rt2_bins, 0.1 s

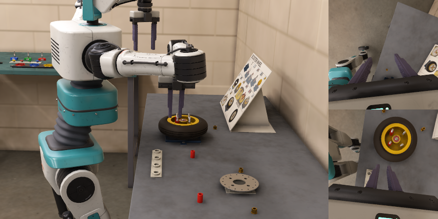R 332 -158 988, 9 23 -97, 93 -37 0, 25. L 391 336 1151, 0 0 -100, 100 6 0, 76. Base. Camera -307 -1555 1486, 37 88 -30, 92 -39 2

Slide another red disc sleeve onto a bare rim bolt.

0 128 128 128 128 128 128 206 128 128 128 128 128 128 104 124 128 119
